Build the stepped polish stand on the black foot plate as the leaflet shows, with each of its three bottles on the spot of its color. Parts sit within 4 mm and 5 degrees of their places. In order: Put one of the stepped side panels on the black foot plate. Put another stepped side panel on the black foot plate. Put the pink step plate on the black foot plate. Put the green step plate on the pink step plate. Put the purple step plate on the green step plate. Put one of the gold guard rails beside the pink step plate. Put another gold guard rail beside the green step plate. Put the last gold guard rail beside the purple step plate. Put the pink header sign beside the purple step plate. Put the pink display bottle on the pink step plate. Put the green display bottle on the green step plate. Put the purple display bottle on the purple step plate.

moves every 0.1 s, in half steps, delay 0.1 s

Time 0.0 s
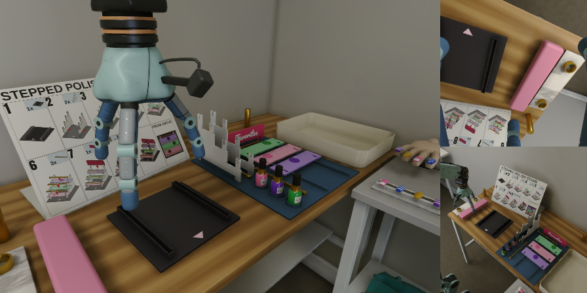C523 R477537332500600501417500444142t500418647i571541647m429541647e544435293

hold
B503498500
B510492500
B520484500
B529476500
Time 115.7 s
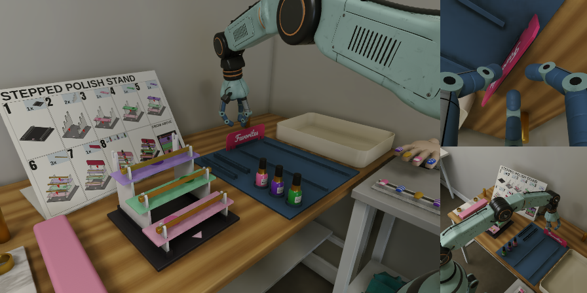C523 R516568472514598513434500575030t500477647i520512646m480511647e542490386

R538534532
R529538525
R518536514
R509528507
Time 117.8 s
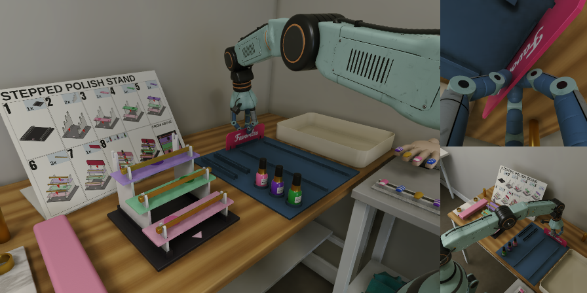C523 R524578478514598513434500575001t500490645i507505644m495505644e546502390

Rt500521487i480487485m521484483
Rt500522486i480486484m522484481
R498484498m521484482
R495456492t500520487i481486485
R481436474t500520488i482487486m519484483
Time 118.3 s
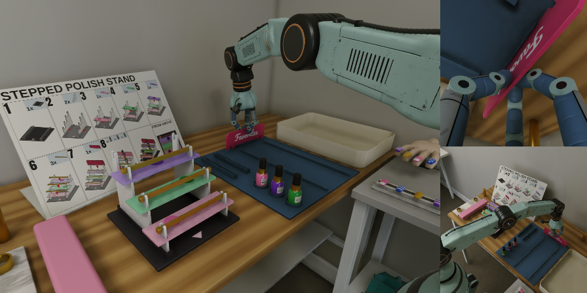C523 R524577478514598513434500575000t500490645i506505644m495504644e546501390

R462436446i480487484m519484484
R450442427500498500500
R445448422i480488485m518484485
R443452418
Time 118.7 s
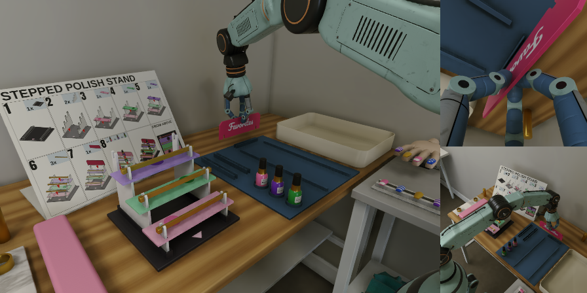C523 R518565470514598513434500575000t500490645i506505644m495504644e543482383

R441456418t500519489i481488486m517484486
R439458418498498500500i482488486m516484486
R441460418t500518489i483489487
R443460418498498498500m515485487
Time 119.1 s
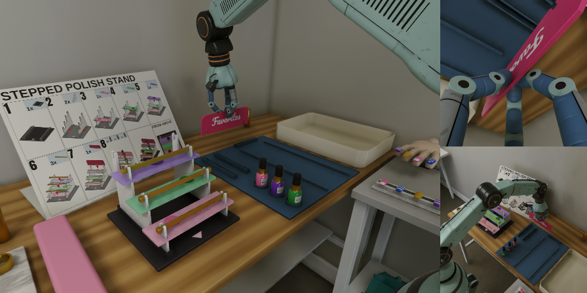C523 R504554450514598514433499574000t500490646i506504644m495504645e539467371

R441460418t500517490i484490488m514485488
R441462418500498500500i485490489m513486489
R438464416
R440464416m512486489
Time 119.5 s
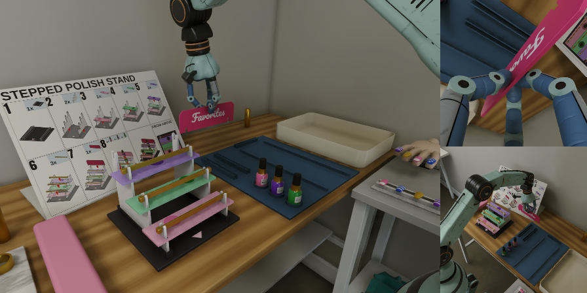C523 R491545432514598514432500573000t500490646i506504644m495504645e535458361

R441466418498498500500
R441468418
R438470414
R438472414500498500500t501516491i486490489m511486490
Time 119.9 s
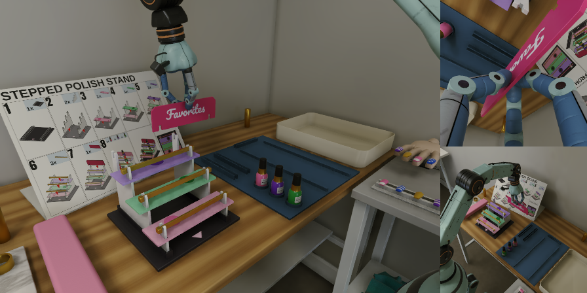C523 R478538414514598514431499572000t500490646i506504644m494504645e532452351

R438476414
R438484414
R441496420498498500500
R453512435t501516491i486489489m510486491
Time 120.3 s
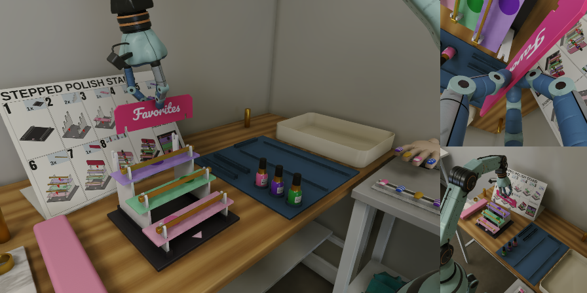C523 R466533398514598515430499571000t500490646i506504644m494504645e528450343

R472524461t501516491
R488524481t501516491
Rt501516491i487489489m509486491
R500504500
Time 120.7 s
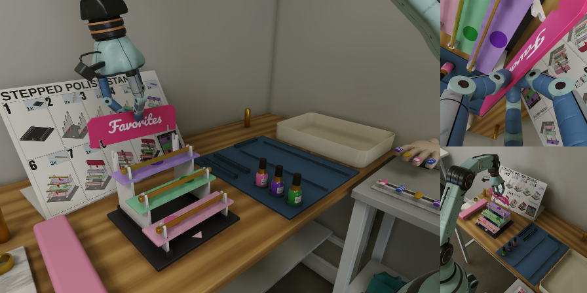C523 R457537386514598514429500571000t500489646i506504644m494503645e524452340

Rt501516491m509487492
hold
R500500500
Rt501516491i488489490m508487493
hold
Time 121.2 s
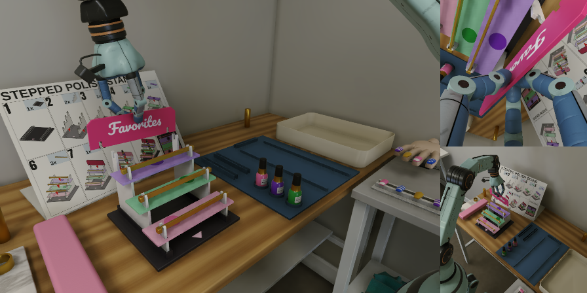C523 R457537385513598514429500571000t500489646i506504644m494503645e524452340

hold
R509502511500496496500t501515491m507488493
R516504520497492492500t501515492m506488494
R516504520495492494500t501515492i489489491
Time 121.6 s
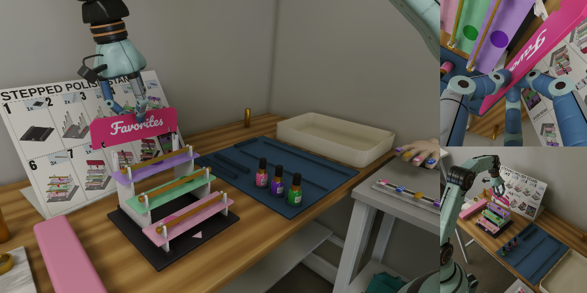C523 R458537387515598514428501569001t500489646i506504644m494503645e524453341

R512504515498494496500t501515491i489489490m506489494
R507506507500496496500
R502508502t501515492i490489491
R500510500
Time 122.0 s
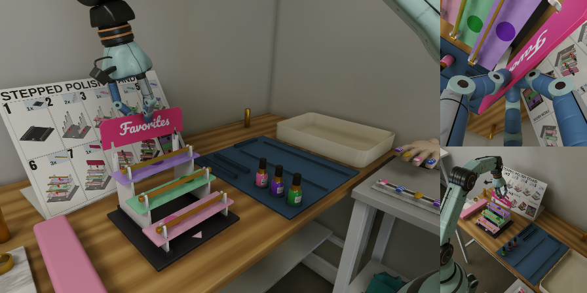C523 R461539390518598512425505566001t500489646i505504643m493503645e523454342

R500512500t501517490i488488489m508489493
R500514500
R500514500t501517491
R500516500
